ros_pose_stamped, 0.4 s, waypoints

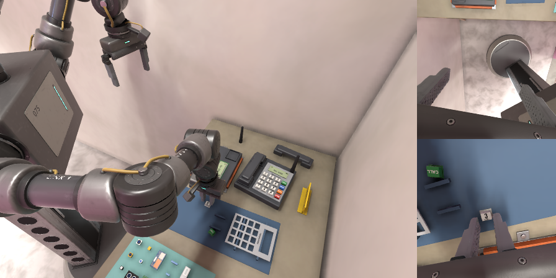R 561 -212 41, 0 0 -100, -80 60 0, 22. L 375 70 394, 0 0 -100, -76 -65 0, 110. Base. Camera 495 -614 754, 12 69 -71, 98 -19 -1
right_pose: {position: {x: 0.5605, y: -0.2119, z: 0.0406}, orientation: {x: -0.445, y: 0.896, z: 0.001, w: 0.002}}
right_gripper: {position: 0.0223}
left_pose: {position: {x: 0.3755, y: 0.0703, z: 0.3944}, orientation: {x: -0.909, y: 0.417, z: 0.001, w: 0.001}}
left_gripper: {position: 0.1100}
base: {forward: 0.0000, left: 0.0000, turn_left: 0.000}

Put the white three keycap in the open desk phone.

right_pose: {position: {x: 0.5610, y: -0.2119, z: 0.0226}, orientation: {x: -0.445, y: 0.896, z: 0.001, w: 0.001}}
left_pose: {position: {x: 0.3755, y: 0.0703, z: 0.3944}, orientation: {x: -0.911, y: 0.413, z: 0.001, w: 0.001}}
